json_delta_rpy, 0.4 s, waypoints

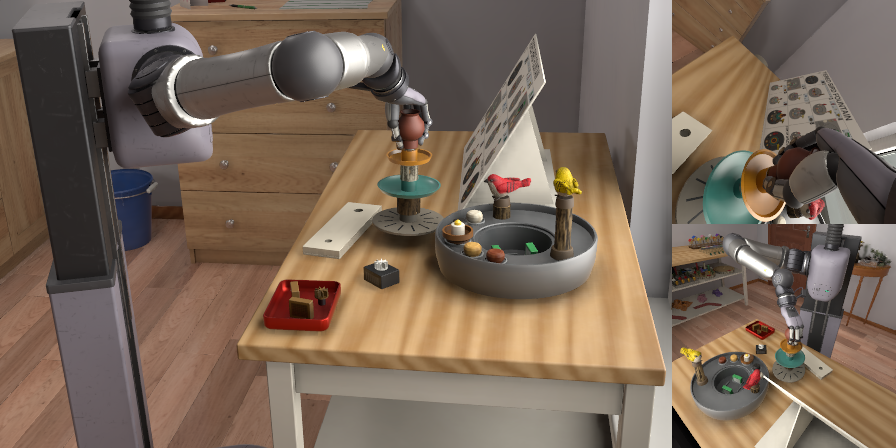R 460 -27 183, 5 2 -100, 74 67 4, 18, tips 13 23 104, 17 51 105, 3 56 105, -11 50 102. Base. Camera 111 -1516 672, 13 91 -39, 99 -16 -5

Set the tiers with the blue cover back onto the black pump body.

{"arm": {"position": {"x": -8.3, "y": -13.1, "z": 28.9}, "rotation": {"roll": 0.2, "pitch": -0.3, "yaw": 8.3}, "grip": 0.04, "thumb": {"thumb_x": -0.6, "thumb_y": 17.1, "thumb_z": -5.0}, "index": {"index_x": -0.7, "index_y": -9.2, "index_z": -2.6}, "middle": {"middle_x": 0.2, "middle_y": -8.7, "middle_z": -3.2}, "ring": {"ring_x": 0.8, "ring_y": -3.9, "ring_z": -1.5}}, "base": {"forward": -0.2, "left": 0.0, "turn_left": 0.0}}
